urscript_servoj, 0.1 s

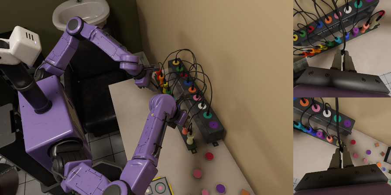R joints 142 58 49 116 70 81 5, 531 -254 229, 45 -2 -89, 37 -90 21, 11. L joints 124 22 71 102 74 78 12, 521 -8 226, 44 -13 -89, -66 -72 -22, 11. Torso joints 752. Base. Camera 240 -655 1006, 22 60 -77, 89 -45 -10
servoj([2.4870, 1.0047, 0.8538, 2.0288, 1.2262, 1.4070, 0.0847]) # right
rq_move(224) # right
servoj([2.1659, 0.3821, 1.2477, 1.7876, 1.2881, 1.3595, 0.2160]) # left
rq_move(225) # left
set_torso([0.752])
set_base([0.000, 0.000, 0.0000])

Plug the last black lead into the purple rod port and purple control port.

servoj([2.3231, 0.9985, 0.9177, 1.8953, 1.1258, 1.1211, 0.4278]) # right
rq_move(255) # right
servoj([2.0442, 0.2581, 1.2836, 1.6751, 1.0770, 1.1695, 0.6744]) # left
rq_move(254) # left
set_base([0.000, 0.000, -0.0001])
